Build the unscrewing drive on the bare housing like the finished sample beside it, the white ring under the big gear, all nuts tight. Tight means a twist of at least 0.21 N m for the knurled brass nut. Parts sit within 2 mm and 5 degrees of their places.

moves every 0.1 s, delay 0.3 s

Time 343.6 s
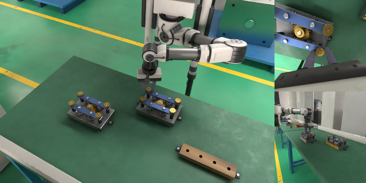C547 R510703438500600499400500495034e601644440

R500500500500444501500
R500499500500444500500e499485505
R500500500500444500500e500497501
R500500500500445500500
R500500500500445500500e501500500
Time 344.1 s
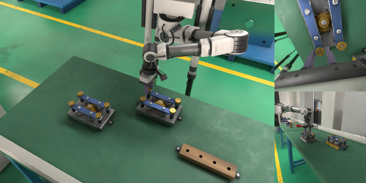C547 R511703438500600500457500410034e601635443

R500500500500444500500e501501500
R500500500500444500500e501502500
R500500500500444500500e501504499
R500500500500444500500
R500500500500444500500e500500500
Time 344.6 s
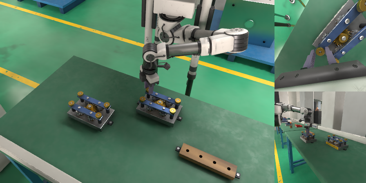C547 R510703439500600500542500409034e601633444

R500500500500444500500e500501500
R500500500500444500500e500501500
R500500500500444500500e500503499
R500500500500444500500
R500500500500444500500e500500500
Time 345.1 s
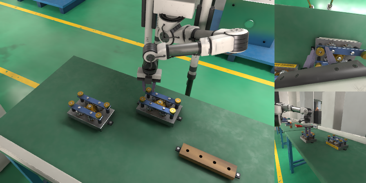C547 R511703439500600500599500484034e601633444

R500500500500444499500e501500499
R500500500500448500500
R500500500500466500500
R500500500500486500500
hold
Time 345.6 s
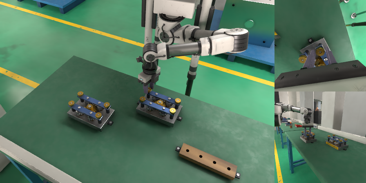C547 R511703439500600500561500579034e601633444

R500500500500500500485
hold
hold
hold
hold
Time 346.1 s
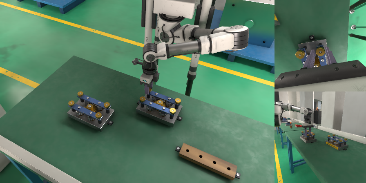C547 R511703438500600500543500590034e600631445

hold
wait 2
R500500500500522500490e502512496
R500500500500545500500
R500500500500557500500
R500500500500557500500
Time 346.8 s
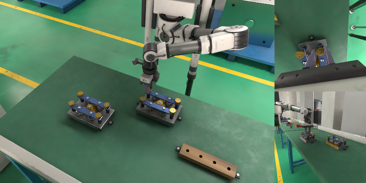C547 R511703439500600500543500590027e600631445

R500500500500557500500
R500500500500558500500e500523493
R500500500500558500500
R500500500500557500500
R500500500500557500500
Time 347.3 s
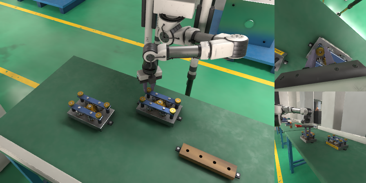C547 R511703439500600500597500523027e602640442

R500500500500558500500
R500500500500558500500
R500500500500557500500e497520495
R500500500500557500500
R499500500500558500500
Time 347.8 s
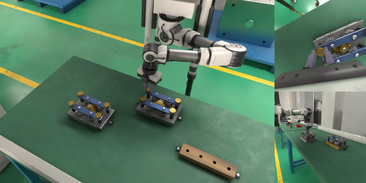C547 R511703439500600500571500430027e601650439

R499500500500558500500e501498500
R500500500500557500500
R500500500500557500500
R500500500500558500500e499499500
R500500500500558500500e502491502
